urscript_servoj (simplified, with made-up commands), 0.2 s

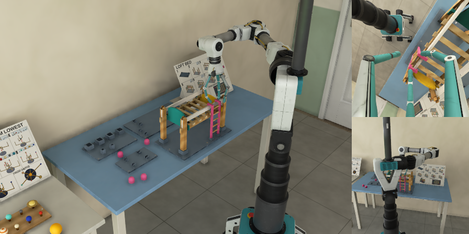R joints 103 68 -98 123 -76 91 -98, 342 -221 252, -14 8 -99, 87 -46 -16, 66, tips 0 -39 200, 35 20 200, -33 19 199. Torso joints 378. Base. Camera 93 1671 1296, 21 -83 -52, -97 -24 0
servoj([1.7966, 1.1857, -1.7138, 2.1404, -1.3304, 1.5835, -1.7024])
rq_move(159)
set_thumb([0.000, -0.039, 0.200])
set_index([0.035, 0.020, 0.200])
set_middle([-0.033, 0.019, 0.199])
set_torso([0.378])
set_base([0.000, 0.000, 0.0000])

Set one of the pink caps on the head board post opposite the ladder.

servoj([1.8114, 1.0743, -1.6871, 2.0687, -1.2908, 1.5986, -1.6604])
rq_move(172)
set_thumb([0.000, -0.037, 0.200])
set_index([0.033, 0.019, 0.200])
set_middle([-0.031, 0.018, 0.199])
set_base([0.000, 0.000, -0.0002])
